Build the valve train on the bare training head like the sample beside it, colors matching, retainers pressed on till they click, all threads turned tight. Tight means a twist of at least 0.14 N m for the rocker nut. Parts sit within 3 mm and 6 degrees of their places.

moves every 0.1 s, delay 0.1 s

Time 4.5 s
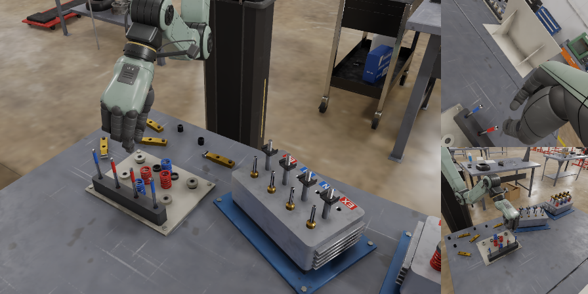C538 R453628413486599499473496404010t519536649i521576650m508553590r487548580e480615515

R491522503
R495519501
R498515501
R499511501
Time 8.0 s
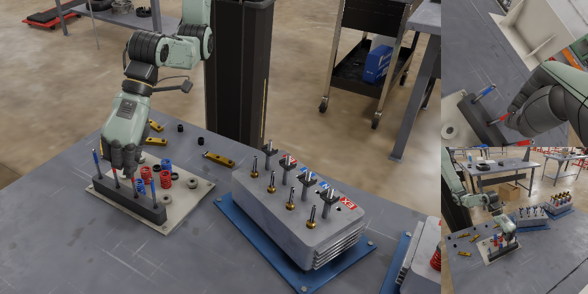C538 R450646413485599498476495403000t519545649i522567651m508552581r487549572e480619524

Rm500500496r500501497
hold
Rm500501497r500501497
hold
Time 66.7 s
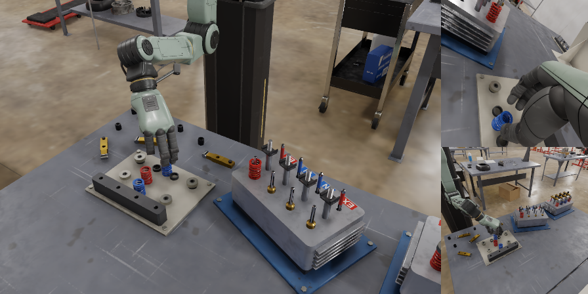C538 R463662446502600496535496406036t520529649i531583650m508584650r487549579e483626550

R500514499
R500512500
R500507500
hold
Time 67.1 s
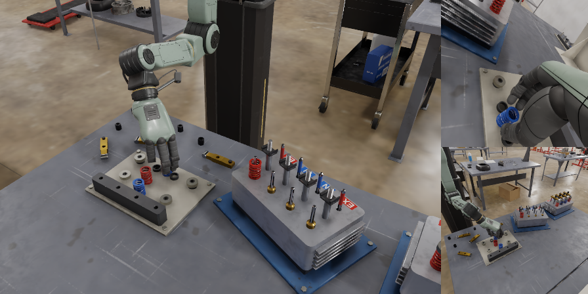C538 R463668446501600497535497406036t520529649i531583650m508584650r487549579e484626551

hold
Rt500503500i500499500m500498500
Rt500506500i500495500m500494500
hold
Rt500505500i500495500m500494500
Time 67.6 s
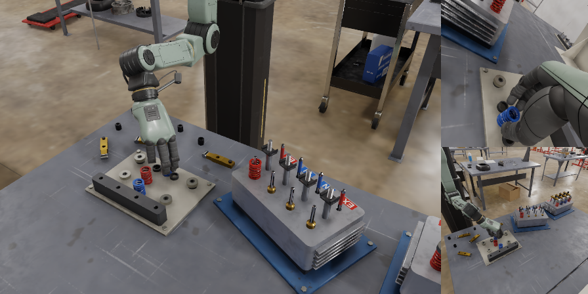C538 R463668446501600497535497406029t520533649i531581650m508580650r487549579e484626551

Rt500505500i500495500m500494500
Rt500505500i500495500m500494500
Rt500500499i500495500m500499499
Rt500504499i500499500m500497499
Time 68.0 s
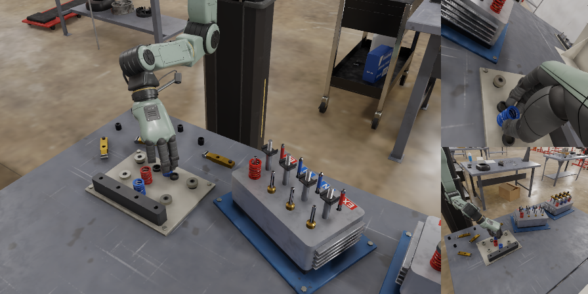C538 R463668446501600497535497406021t520536649i531575650m509575651r487549579e484626551

Rt500509498i499498499m499496498r500500498
Rt501514497i499497499m499494498r500500496
R500499500t501511497m500495498
R500492500i499495499m500494498r500500496
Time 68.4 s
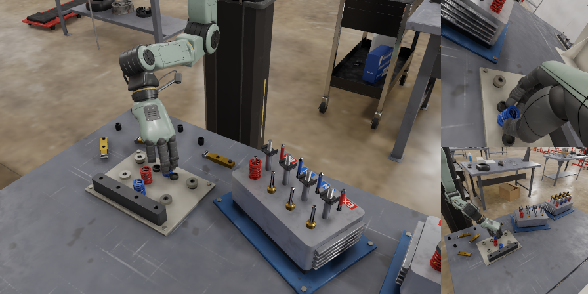C538 R463668446501600497535497406019t520537649i531576650m508575650r487549577e484626551

R501482499r500500497
R505470497r500500497
R511462493r500501497
R518460488
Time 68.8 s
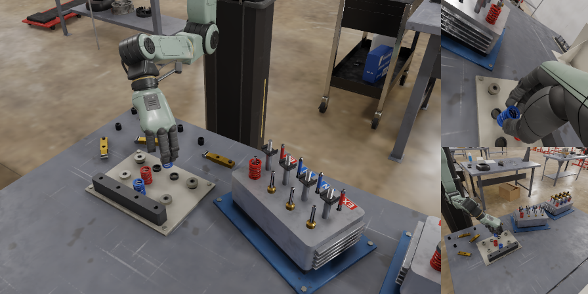C538 R465658445501600497535497406019t520537649i531575650m508574650r487549573e483626549

R525461484t501512497i499495498m500494498r500501497
R531466480t501513497i499494498r500501497
R534471477t501514496m500493497
R537476476r500501498
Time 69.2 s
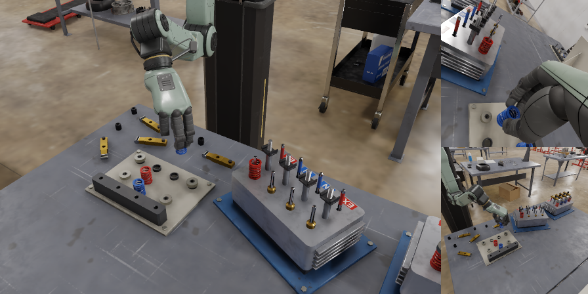C538 R477642437501600497535497406018t520537649i531575650m508574650r487550569e482625541

R539479475r500501498
R540483474t500511497
R540485474t501513496
R540486474
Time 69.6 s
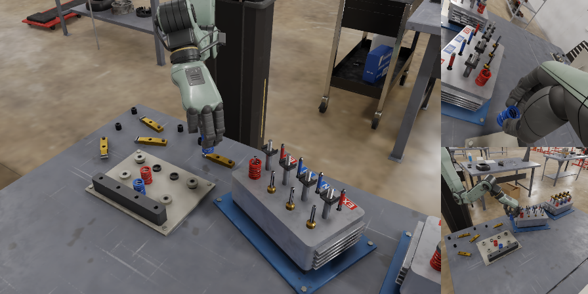C538 R494633426500600497535497406018t520537649i531575650m508574650r487551567e485622529

R541487473
R541489473
R541490474
R539492475
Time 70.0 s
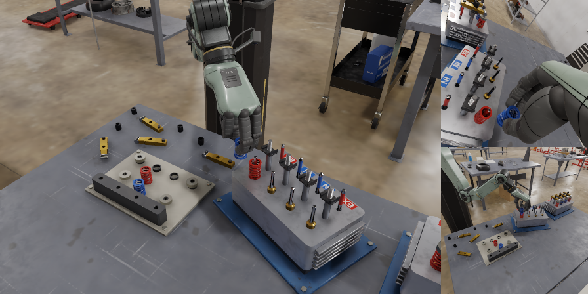C538 R512628413501600498535498406018t520537648i531575650m508574650r487551567e491617516

R535495477
R526501484
R515506491
R506505496
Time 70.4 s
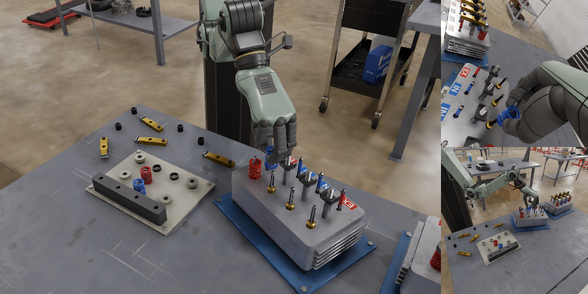C538 R526627405501600498535498406018t520537648i531575650m508574650r487551567e497611508

hold
hold
hold
R498504501499500499500
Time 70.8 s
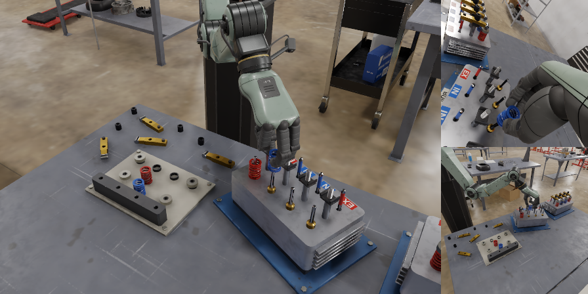C538 R527628404501600497535497406018t520537648i531575650m508574650r487551567e498611507

R497508501
R498510501
R500511500
R500517500
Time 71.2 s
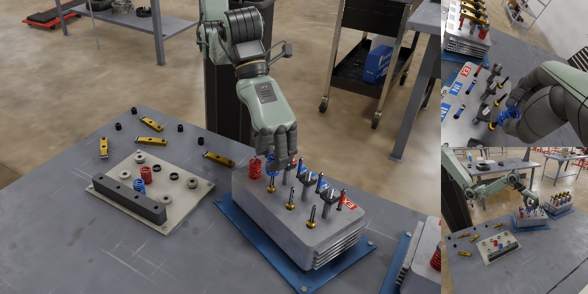C538 R526632404502600496535496406018t520537648i531575650m508574650r487551567e497612509

R500522500
R500522501
R500519501
R500515500499500500500
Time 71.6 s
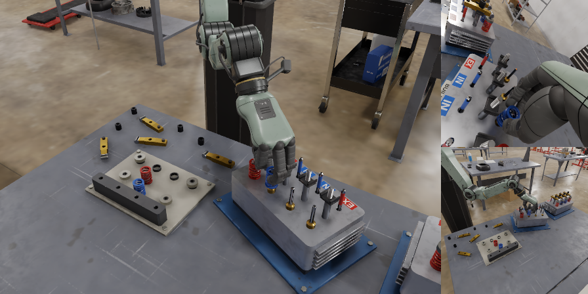C538 R526641404502600496535496406018t520537648i531575650m508574650r487551567e497614512

R500511500
R500505500
hold
hold
Rt500507499i500497499m500497499
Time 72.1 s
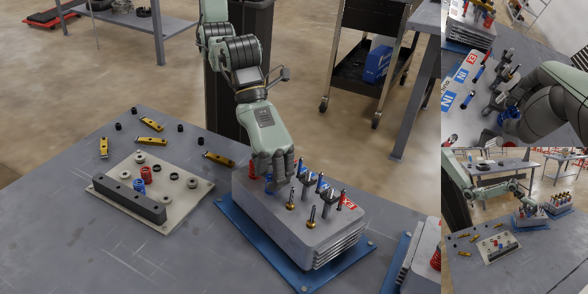C538 R526644404502600496535495406018t520537648i531575650m508574650r487551567e497615514

Rt500499500i500499500m500499500
Ri500501500m500501500
hold
Rt500500499i500502500m500501500
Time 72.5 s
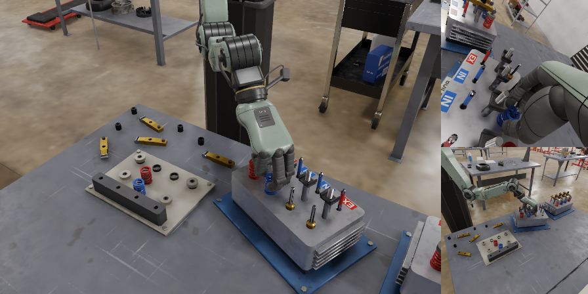C538 R526644404502600496535495406021t520535649i531576650m508575650r487551567e497615514

Rt500499500m500501500
Rt500495500i500505500m500506500r500500501
Rt500493500i500506500m500509499r500498506
Rt500495500m500507500r500497509
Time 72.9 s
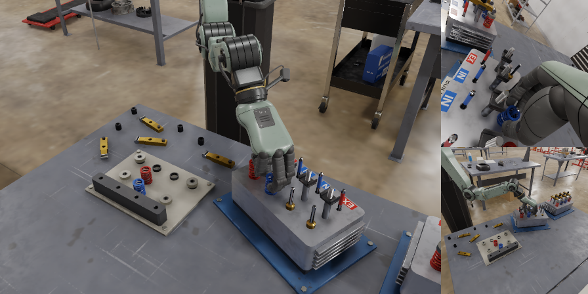C538 R526645404502600496535495406027t519533649i531579650m508579650r487551567e497615514

Rm500503500r500498509
Rr500499506
Rr500500504
R500495500
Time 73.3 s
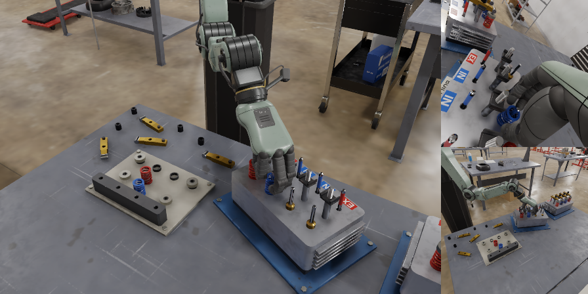C538 R526645404502600496535495406036t519529648i531583650m508584650r487548578e497615514

R499488501
R494479502500498500500r500500501
R486473504500496500500
R475475506500493500500
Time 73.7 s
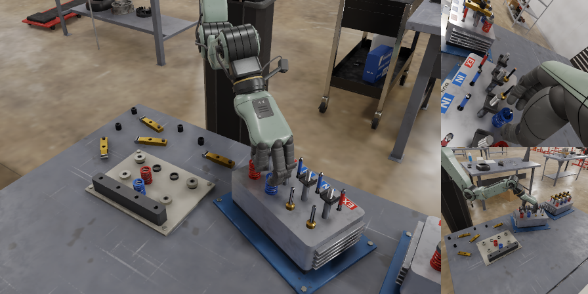C538 R524638405502600495537495407036t519529648i531583650m508584650r487548579e496614513

R463485510501490500500
R455496512501487500500
R452506513501486500500
R451513513501486500500
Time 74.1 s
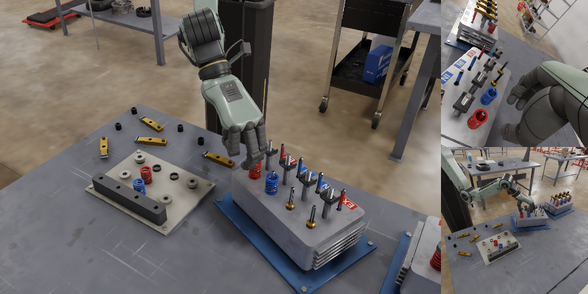C538 R508633409502600496552495414036t519529648i531583650m508584650r487548580e489614512

R452518513501487500500
R453520513501487500500
R454521512500487501500
R455522512500487501500
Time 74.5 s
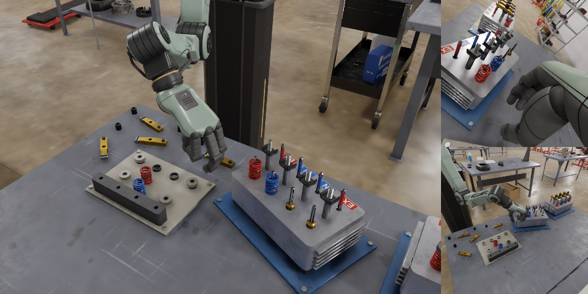C538 R487641415503600497568495427036t519529648i531583650m508584650r487548580e479615514

R455523512501487500500
R455523512501487500500
R455523512500487501500
R457523511500488501500
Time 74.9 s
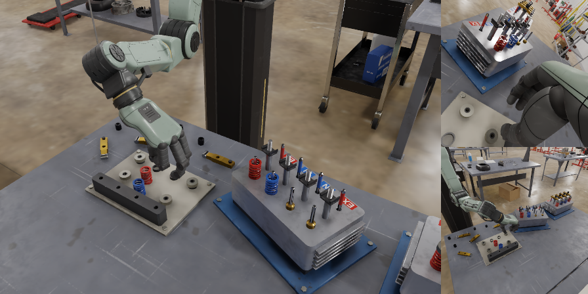C538 R467651421504600497582495442036t519529648i531583650m508584650r487548580e470613514

R459523512501489501500
R466519509500490501500
R476514506500493500500
R487509504500496501500
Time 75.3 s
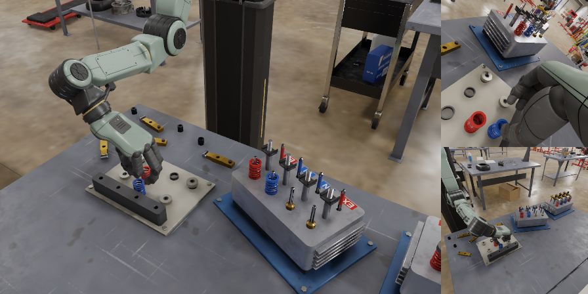C538 R450660426504600498590495456036t519529648i531583650m508584650r487548580e461609511

hold
R500501500
hold
hold
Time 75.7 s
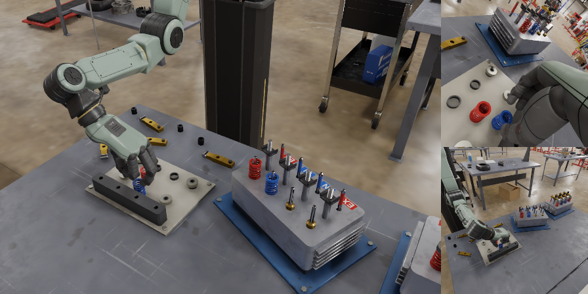C538 R448662426503600498591496459036t519529648i531583650m508584650r487548580e459608510

R500506500501500500500
R501513500
R501514500
R500512500
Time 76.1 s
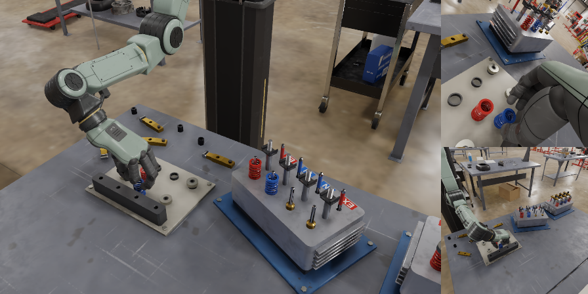C538 R448666426503600499591496459036t519529648i531583650m508584650r487548580e459608509

R500507500
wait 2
Rt500501500i500498500m500498500
Rt500505500i500495500m500495500
Ri500495500m500495500
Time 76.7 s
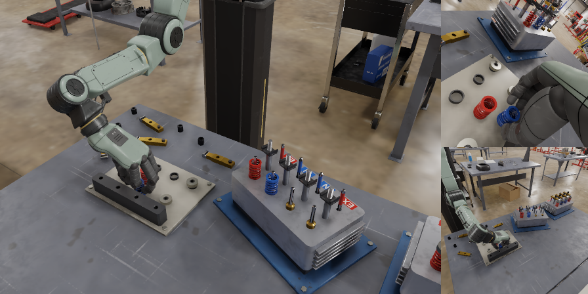C538 R448668426503600499591497458035t519529648i531583650m508583650r487548580e459608509

Rt500504500i500494500m500495500
Rt500504500i500494500m500495500
Ri500494500m500495500
Rt500501500i500499500m500495500
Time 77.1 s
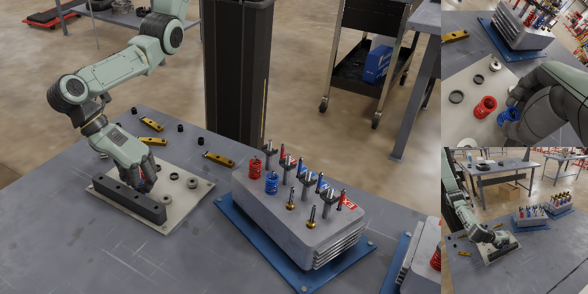C538 R448668426503600499591497458024t520534649i531576650m508577650r487548580e459608509

Rt500502499i499498499m500499499
Rt501507498i499496498m500498498r500500498
Rt501512497i499494498m500496498r500500496
R500499500t501510498i499495499m500496499
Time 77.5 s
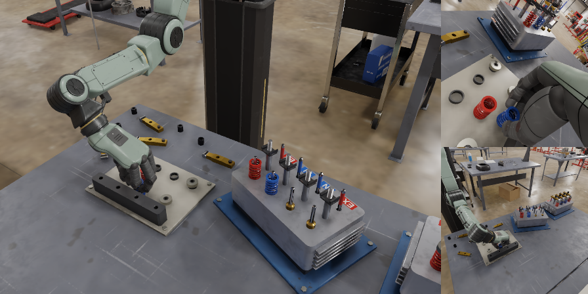C538 R448668426503600499591497458022t519534648i531574650m508575650r487548579e459608509

R503495499500501500500r500500496
R508490497500503500500r500500497
R518485493500505500500m499496498r500500497
R529481489500507500500r500501497
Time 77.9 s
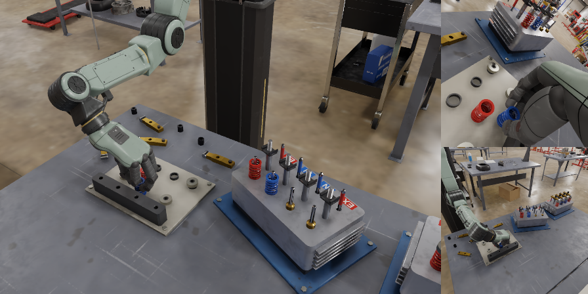C538 R450666426503600499590497457020t519535648i531574650m509575650r487548574e460608510

R537479486500509500500i499494498r500501497
R540479485500510500500t501510497r500501497
R542479483500511499500t501512497m500495498r500501497
R542479484500511499500i499494498r500501497
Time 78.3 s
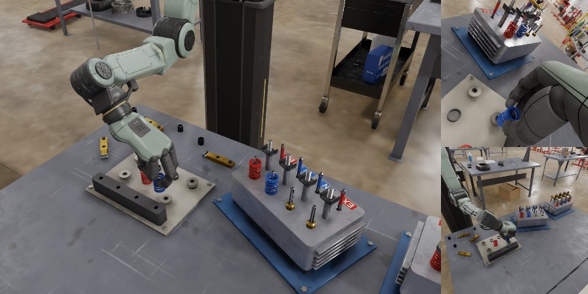C538 R465657420502600498584497445020t519535648i531574650m508574649r487550571e468611511

R542478484499511500500
R542479483499511500500t502512497r500502499
R542480484500511499500
R542479484500511499500
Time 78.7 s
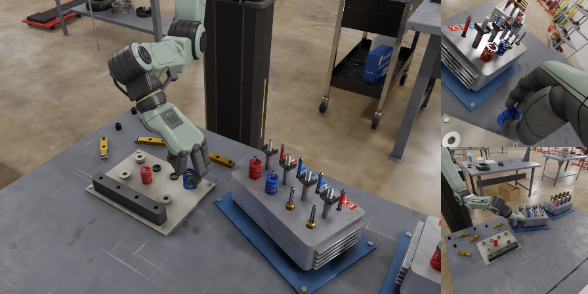C538 R484648412502600498573497432020t519535648i531574650m508574649r487551568e476613511

R543479484499511500500
R543479484499511500500
R543480483499511500500
R543480483499511500500
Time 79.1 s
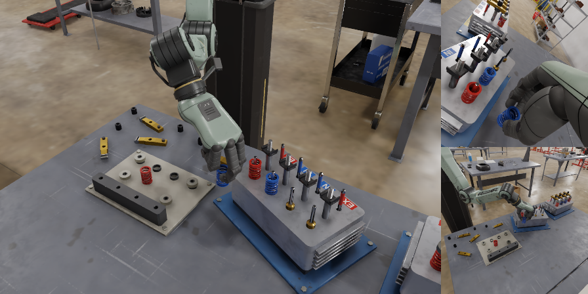C538 R503638405502600498560497420020t519535648i531574650m508574649r487552568e485612508

R543481483500511500500
R543482483500511500500
R541485485499510500500
R537488486499509500500
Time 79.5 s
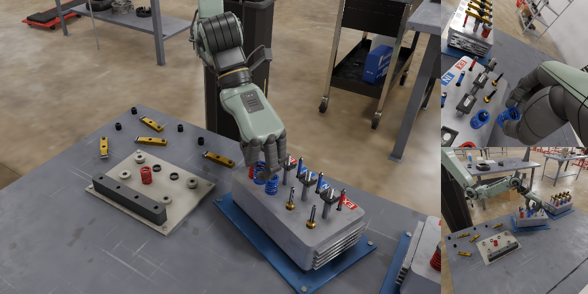C538 R522630397501600497545497411020t519535648i531574650m508574649r487552568e495607502

R528495490499507499500
R517501494499505499500
R507502497
R502501499500500500500
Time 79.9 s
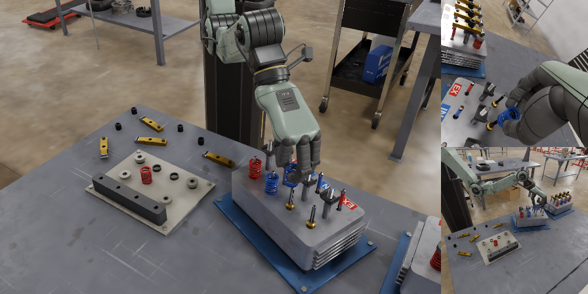C538 R535628392501600497535496406020t519535648i531574650m508574649r487552568e502604498

hold
hold
R499503501
R499507501501500499500
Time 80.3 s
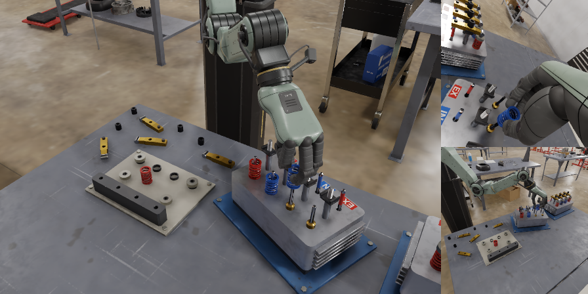C538 R535628391501600497535496406020t519535648i531574650m508574649r487552568e502604498

R499510500
R499512500
R500517500
R500521500
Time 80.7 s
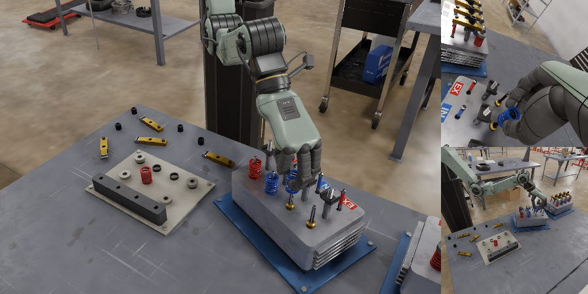C538 R535632392502600498535497406020t519535648i531574650m508574649r487552568e502605499

R500522500
R500520500
R500515501
R500510501
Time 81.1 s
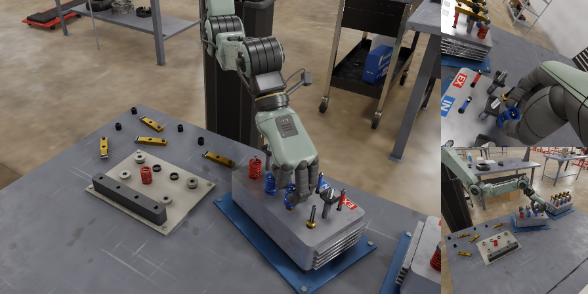C538 R535642391502600498535497406020t519535648i531574650m508574649r487552568e501606501

R500505500
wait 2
Rt501509498i499495499m500497499
Rt500503500i500498500m500499500
Rt500499500i500501500m500501500
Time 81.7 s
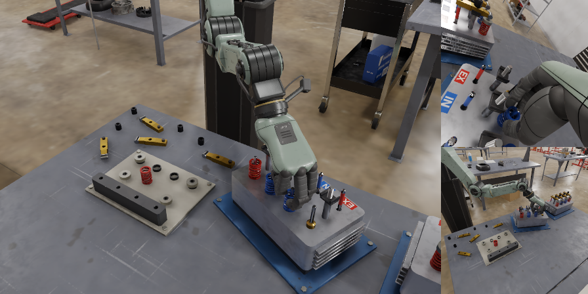C538 R535644392502600498535497406020t519535648i531574650m508574649r487552568e501607502

hold
Rt500499500i500501500m500501500
Ri500501500m500501500
Rt500497500i500503500m500503500
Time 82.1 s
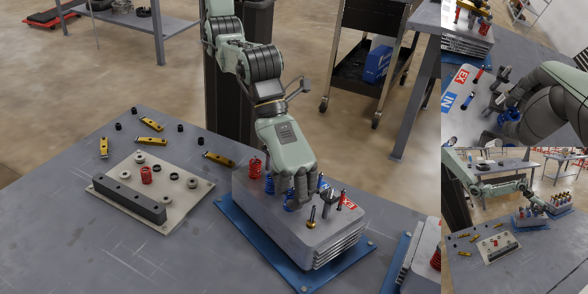C538 R535644392502600497535497406023t519533648i531575650m508576650r487552568e501607502

Rt501494500i500508500m500507500r500498503
Rt501495500i500507500r500497507
Rt501498500r500497508
Rr500498507
